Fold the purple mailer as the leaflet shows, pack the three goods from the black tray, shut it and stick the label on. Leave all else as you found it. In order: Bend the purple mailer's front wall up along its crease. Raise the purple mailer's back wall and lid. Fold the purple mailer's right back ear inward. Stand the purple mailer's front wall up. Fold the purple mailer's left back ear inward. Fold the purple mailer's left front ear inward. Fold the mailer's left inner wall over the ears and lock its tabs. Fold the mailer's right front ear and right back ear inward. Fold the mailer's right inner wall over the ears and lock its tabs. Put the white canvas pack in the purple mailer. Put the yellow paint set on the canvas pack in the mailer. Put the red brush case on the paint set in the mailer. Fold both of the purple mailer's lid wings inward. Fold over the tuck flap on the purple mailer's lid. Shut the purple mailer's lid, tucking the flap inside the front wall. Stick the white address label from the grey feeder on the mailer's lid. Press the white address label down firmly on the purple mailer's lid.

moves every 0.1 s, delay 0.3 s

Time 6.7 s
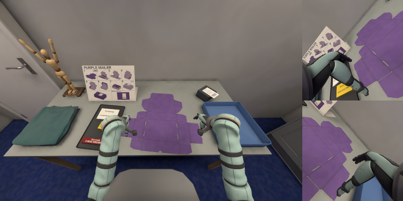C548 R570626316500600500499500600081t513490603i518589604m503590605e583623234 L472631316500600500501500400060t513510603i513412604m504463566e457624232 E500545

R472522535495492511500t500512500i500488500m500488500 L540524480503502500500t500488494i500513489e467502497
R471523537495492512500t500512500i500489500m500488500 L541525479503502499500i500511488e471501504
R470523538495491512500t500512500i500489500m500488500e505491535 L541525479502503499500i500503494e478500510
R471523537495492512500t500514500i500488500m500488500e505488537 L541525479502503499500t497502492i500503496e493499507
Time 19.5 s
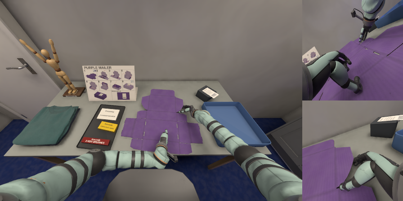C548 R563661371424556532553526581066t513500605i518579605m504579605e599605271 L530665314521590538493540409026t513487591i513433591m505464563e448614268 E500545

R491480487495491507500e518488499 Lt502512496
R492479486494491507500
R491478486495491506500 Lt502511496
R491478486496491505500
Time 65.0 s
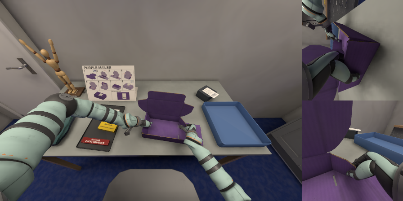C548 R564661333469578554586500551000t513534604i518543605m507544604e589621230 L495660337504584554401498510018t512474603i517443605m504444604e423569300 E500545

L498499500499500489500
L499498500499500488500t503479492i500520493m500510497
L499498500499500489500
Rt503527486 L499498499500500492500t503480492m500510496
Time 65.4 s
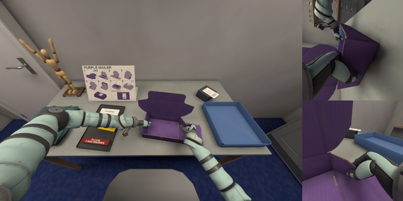C548 R564660333469578554586500551000t513534604i518543605m507544604e589621230 L495660337518583553402515510013t511471602i517446605m504445604e414581291 E500545

L499499499500500495500
Lt503482493m500509497
hold
hold
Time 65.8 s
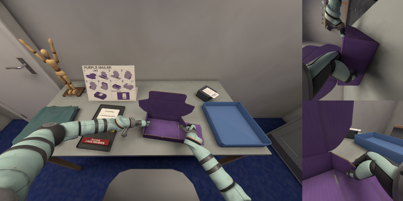C548 R564661333469578554586500551000t514534604i518544605m507544604e589621230 L495660337528581552404527509004t511467601i519452604m504449603e411590283 E500545

L501498499
L503499499501500507500t504485494i498511496
L504501498502500514500t504487495i498509497m500508496
Rt504528485m497490494 L503502499502500516500t503488496i499508497m500507496
R501500500500499500500 L502503500501500516500t503489496m500506497
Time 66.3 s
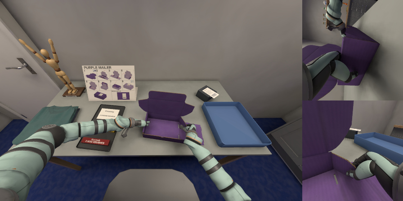C548 R564660333469578554586500551000t514534604i518544605m507544604e589621230 L495660337526581552404525509004t511467602i519452604m504449604e412587285 E500545

L501506500500500511500t503490497i500507497m500504498
L499509500i499506498
L499510500500500502500i499505498
R499500500 L498509500m500502499
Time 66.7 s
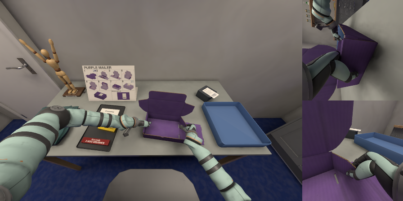C548 R564661333468578554586500551000t514534604i518544605m506543604e589621230 L495660337508584554401503510004t511469603i518452604m503451603e421573298 E500545

L498508500t504490496
L499509500t504487496i499507498m500502501
R500500500 L499510500t504488496
L498510500i500507498
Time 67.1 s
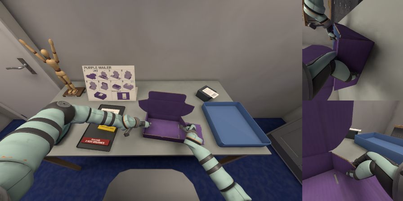C548 R564661333468578554586500551000t514534604i518544605m506543604e589621231 L495663338506584554400501510005t510469603i518452604m503451603e422573298 E500545

L498510501501500500500
L498511501
hold
hold
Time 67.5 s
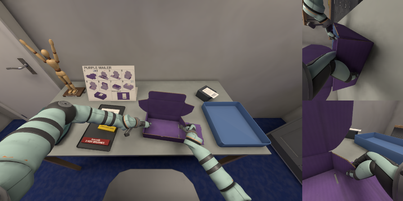C548 R564661333468578554586500551000t514534604i518544605m506543604e589621231 L495663338505585553400500509005t510469603i517452604m503451604e423573299 E500545

Rt503522490i499487494m498492495 Lt503491497i500505498
R500499502t501508497i500495498m499497498 Lt501497499i500502499m500501499
R500498502t500499500i499500500m500501500 Lt500501500i500499500m500499500
R499498502499501500500t500499500i499501500 Lt500501500i500498500m500498500
R499498502t500499500i500502500m501502500 L498507501t500501500i500498500m500497500
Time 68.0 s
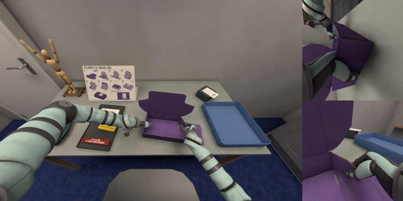C548 R564661333468578554586500551000t515534604i519544605m506544604e589621231 L495664338505585552400500509005t510470603i518453604m503451604e423573299 E500545

R499498502t500499500i500503500m501503500 L498504502t501501500i500497500m500497500
R499497502t500495499i499508499m501506500 L498501503t501505500i500494500m500494500
R500496500t499498500i500504500m499503501 L498498503503501499500t502513501i500489501m500490501
R501494497t499493500i500507500m499507501 L499496503t502510501i500490501m500491501
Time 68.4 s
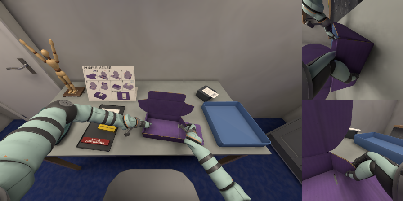C548 R564660333469579553586500550003t514531605i518546605m507546604e589622231 L495664337504585552400500509010t510472603i518450604m503448604e423573299 E500545

R502491494t499489500i500511500m498509500e506498497 L500493500t502507501i500493501
R503490493t499485500i500515500m498516500 L499483490503499500500m500497500
R504490492t499484500i500516500m498518500 L497473480503497500500i500498500e491475505
R504489492m499512500 L497469476502496500500e491472504
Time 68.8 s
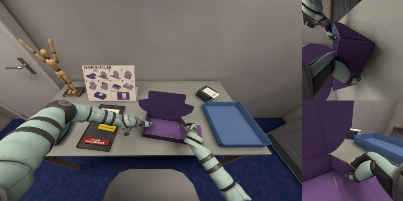C548 R565658332469579553586500550014t514526605i518552605m506552605e590621229 L495662338505585553400500510030t512482604i518440605m503439605e423572298 E500545

R503490493m499506500 L498471477501495499500e493477503
R503491494 L500478483498491499500e498484503
R503491494m499500500 L503485489494487498500e503490503
R503491493500499500500t500494500i500506500m500505500 L504488492492486498500
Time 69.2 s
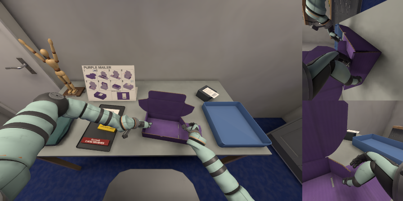C548 R566654329469579553586500550047t512510605i518569605m504570605e592620226 L494651330503583556400500505034t512484605i518438605m503437605e418561300 E500545

R503493492500498501500t500498500i500502500m500502500 L505489493491485498500
R503494492500497502500t500494500i500506500m500506500 L505490491491485498500
R502494492500496502500t500497500i499502500m500503500 L505490491491485498500
R502495491500495502500t500492500i499508500m500508500 L506491492491485497500
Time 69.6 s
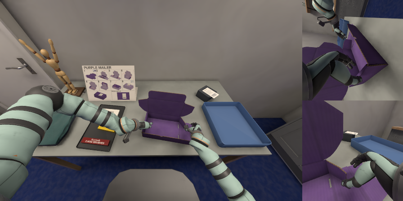C548 R568651327468579553586500551054t512506605i518573605m503573605e594619223 L495645325495588548401502485034t512484605i518437605m503437605e420557301 E500545

R502497491500495503500t500488499i500511500m500511500 L506491493491485497500
R501498492501494503500t500488498m500512500 L506492494491485498500
R501499491501494503500i500507499 L507494494492485498500e509500503
R501499490501494504500m500504500 L507496493494485496500e506505501
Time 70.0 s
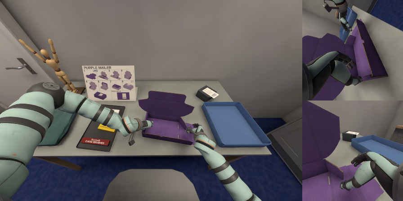C548 R569649323461577550582504558072t512497605i518582606m503581605e600617220 L498641321488594531409502459034t512484605i518437605m503437605e422555302 E500545

R501498491501493504500 L507497494495485493500e501511499
R500499491500493504500 L507498495496484492500
R500499491500493504500 L507499496496484493500
R501498491501493504500 L507500496496485493500
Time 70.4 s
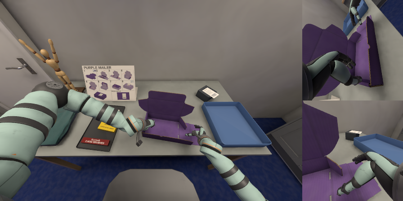C548 R569649319452574547575507566081t512490603i518588605m503589605e607612217 L501639318489598518421502439034t512484605i518437605m503437605e424557303 E500545

R501499491501494503500 L507502495496485492500
R500499491500494503500 L508502495497484492500
R500499491500493504500 L508502495497484493500e506518496
R500499491501493504500 L508502495496485493500
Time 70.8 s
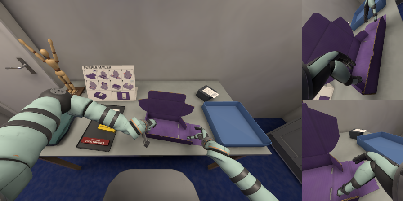C548 R569649315444571542569511572081t512490603i518588605m503589605e614607215 L504640316496599511436505423034t512484605i518437605m503437605e424565301 E500545

R501499491501493504500 L508502496496485493500
R501499491500493504500 L507502495497484493500
R500499491500494503500 L508502495497484493500
R500499491501494503500 L508502495496485492500
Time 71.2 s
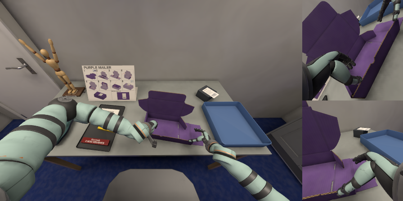C548 R569649311435567536559514580081t512490603i518588605m503589605e620601214 L509641315506600504460506408034t512484605i518437605m503437605e427574299 E500545

R500498492501494503500 L507502495496486493500e506515494
R500498495500496502500 L503501497498491496500e505507497
hold
hold
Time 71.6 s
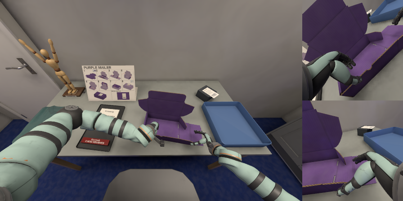C548 R569649308430564530551516584081t512490603i518588605m503589605e625595214 L513642313516599501481504402034t512484605i518437605m503437605e430582296 E500545

hold
L499498499
hold
R498498498
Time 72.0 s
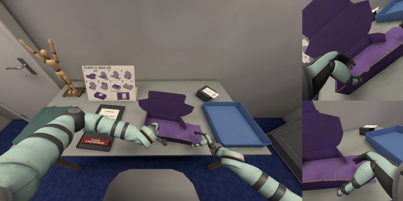C548 R569649307428563529549517585081t512490603i518588605m503589605e626594215 L513643313518598501486503401034t512484605i518437605m503437605e430582296 E500545

hold
hold
R499498500
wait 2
R499501499 L498511499502501499500t500498500m500501500
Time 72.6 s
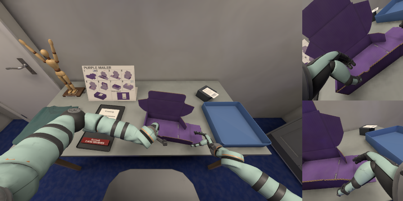C548 R569649307428563529549517585081t512490603i518588605m503589605e625594215 L513643313518598501486503401034t512484605i518437605m503437605e430582296 E500545

R499504498 L497524500504501499500t500494500i500504500m500505500
R498505498 L496527500505501499500
R498505499 L496525499504501499500t500495500i500504500m500505500e502511494
R498505499500501500500 L498522499501501500500t500495500i500504500m500505500
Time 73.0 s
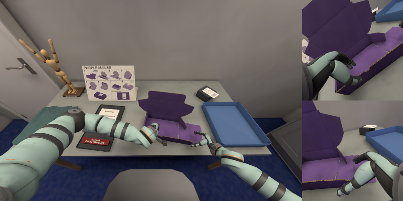C548 R569650307428563529549517586081t512490603i518588605m503589605e625595214 L513647313518598503485505401033t512483605i518437605m503438605e430586294 E500545

R499505499 L499518500497501501500t500496500i500504500m500505500
R499505499 L499516500496500501500t500496500i500504500m500505500
R498505498 L499514500496500500500t500495500i500504500m500505500
R498505498 L499508500497500500500t500495500i500504500m500505500
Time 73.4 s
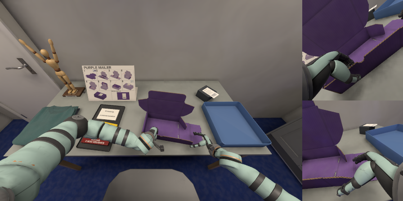C548 R569652307428563529550517585081t512490603i518588605m503589605e623597214 L513658313518598506484509402020t513476605i518443605m503444605e431589292 E500545

R498505498500501500500 L499502499t500495500i500504500m500505500
R499505499 L499500499499500500500t500495500i500505500m500505500
R499505499 L499500500498500500500t500495500i500505500m500505500
R499505499 Lt500495500i500505500m500505500
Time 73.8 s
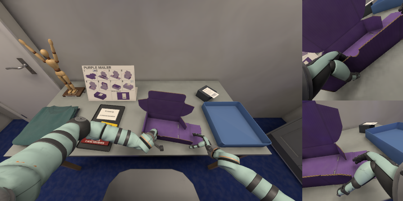C548 R568655307428563529550517585081t512490603i518588605m503589605e621599213 L512663313518598500484503401009t513471605i518448605m503451605e432590291 E500545

R498505499 L500499500499500501500t500500499i500505500m500502500
R498505499500501500500 L500501499498500501500t500500499i500505500m501500500
R500505500 L499503499497500500500t501492498i499503499m501503499
R504503509500501499500 L499504499496500500500t502480493i499509496m501505498
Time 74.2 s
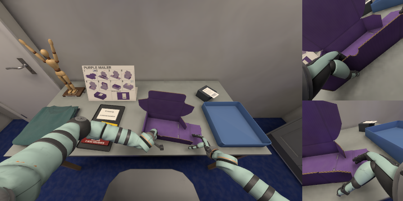C548 R568658307428563530550517585081t512490603i518588605m503589605e620600213 L512664313517598498484501401001t513468605i518453605m503455606e433590292 E500545

R508501518501502499500e503501516 L499506499496500500500t503470486i499514492m500509496
R509500522501502499500e502502519 Lt504468484i499516491m500509496
R507501524501501499500e501503520 Li500515492
R501500524501497498500
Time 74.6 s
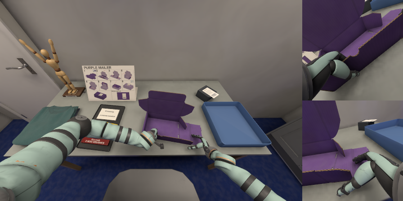C548 R569661310429563531552517584081t512490603i518588605m503589605e619602217 L513664314517598494484497401000t513467605i517457605m504456604e434589293 E500545

R494499524502493497500m499502500
R487498521503490497500
R481496517503487497500t501501501
R477494511504486497500
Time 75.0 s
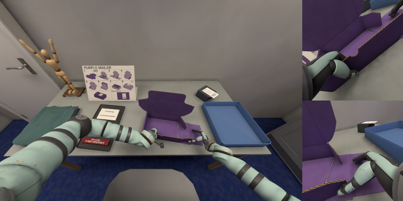C548 R571662320430564531550514585081t512489603i518588605m504588605e620602228 L513664314517598493484496401000t512467605i516457604m502457604e433589294 E500545

R474493506505485497500
R473493504505485497500
R473494504505486498500t502501500
R475495502503491499500t503500500
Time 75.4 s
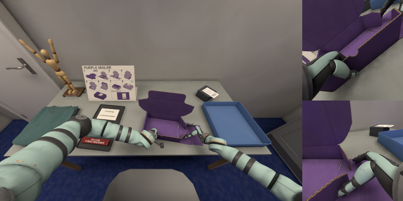C548 R562660326427566520532507594081t512489603i518588605m503590605e622599240 L513664314517598493484495401000t512467605i516457604m502457604e433589293 E500545

R477497500i501501500 Lm502507497
R476498499
R476499499500500500500t504500500i502501500
R477499499t503499499
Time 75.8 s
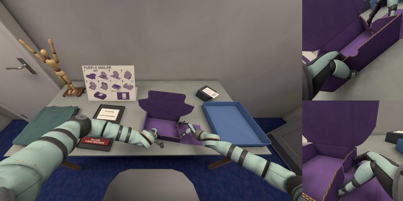C548 R552659327427567512516500599081t511490603i517589604m503590605e620599247 L512664314517598493484495401000t512467605i516457604m502457604e433589293 E500545

R480499500t502499499
R488499503
R496499507t502499499
R499499509t501500500
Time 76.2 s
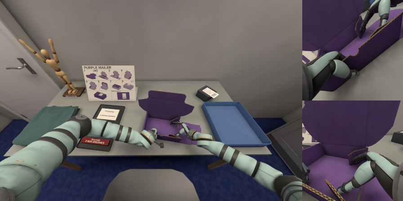C548 R541659327426567512516500599081t515491603i518589604m503590605e615604247 L513664314517598493484495401000t513466605i516457604m504457603e433589293 E500545

R500498509t501501500
R500498509t500503501
R500499509t501504501 Lt503469483m499507498
Rt500502501i499500500
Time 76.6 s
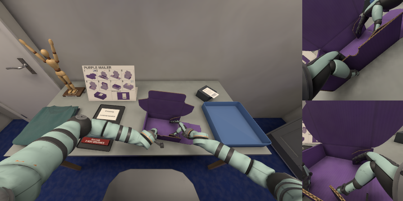C548 R540659330426567512516500599081t516491603i519589604m503590605e614604251 L513664314517598493484495401000t513466605i516457604m504457603e433589293 E500545

R500499501t498499501
Rt497497500 Lm501506499
Rt497496499
Rt497496498m500503499
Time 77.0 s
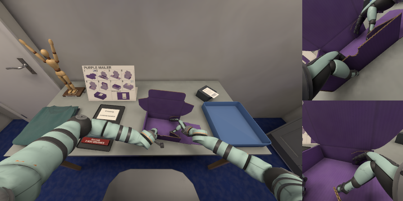C548 R540659333426567512516500599081t516494604i518589604m504588606e613604253 L513664314517598493484495401000t512466605i516457604m503457604e433589293 E500545

R508498497t498506500i500495501m500497499
R527495491500502500500t499513501i500490501m500491499
R540492485500504500500t500516501i500488501m500488500
R542490482500504500500t500513500i500488500m500487500 Lt504470484m501509496
